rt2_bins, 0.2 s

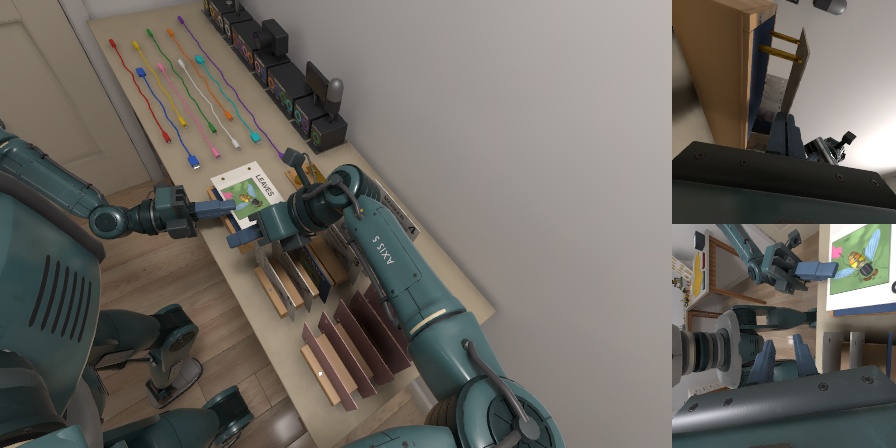R 320 5 171, -58 48 -66, 79 13 -59, 26. L 357 122 87, 89 -46 2, 0 5 100, 1. Base. Camera 209 -249 665, 43 31 -85, 74 -65 14

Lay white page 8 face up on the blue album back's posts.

0 125 93 127 134 127 129 195 128 128 127 128 128 128 255 128 128 128
